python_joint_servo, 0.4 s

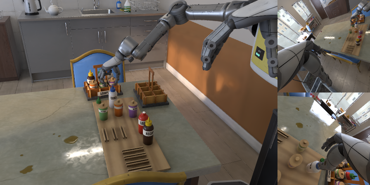R joints 66 64 -93 87 47 -32 58, 745 -381 188, 1 -7 -100, 99 15 0, 52, tips 13 17 134, 26 85 135, 7 84 135, -11 44 71. L joints 21 86 27 130 103 -93 25, 453 399 590, 0 0 -100, -91 42 0, 104, tips 9 10 133, 25 -112 135, 7 -113 135, -11 -113 131. Torso joints 836. Base. Camera 695 828 763, -8 -88 -47, -100 8 1
right.servo_j([1.146, 1.116, -1.628, 1.527, 0.827, -0.559, 1.010])
right.gripper.move(0.052)
right.move_thumb(0.013, 0.017, 0.134)
right.move_index(0.026, 0.085, 0.135)
right.move_middle(0.007, 0.084, 0.135)
right.move_ring(-0.011, 0.044, 0.071)
left.servo_j([0.364, 1.503, 0.465, 2.267, 1.805, -1.622, 0.444])
left.gripper.move(0.104)
left.move_thumb(0.009, 0.010, 0.133)
left.move_index(0.025, -0.112, 0.135)
left.move_middle(0.007, -0.113, 0.135)
left.move_ring(-0.011, -0.113, 0.131)
torso.move(0.836)
base.move(0.000, 0.000, 0.000)

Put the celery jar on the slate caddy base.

right.servo_j([1.162, 0.905, -1.656, 1.421, 0.646, -0.683, 1.051])
right.move_thumb(0.013, 0.018, 0.134)
left.servo_j([0.364, 1.503, 0.468, 2.268, 1.806, -1.623, 0.445])
